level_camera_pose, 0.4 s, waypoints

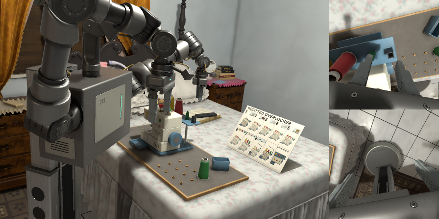R 6 306 923, 0 100 0, -34 0 -94, 110. L 233 488 1805, 1 100 0, 15 0 -99, 42. Base. Camera 1529, 2 30 95, 100 -7 0
R502577481500600500466500406110 L558622701501600500515500401042 B500500500

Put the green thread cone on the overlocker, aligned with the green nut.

L560641666500600500512500401042
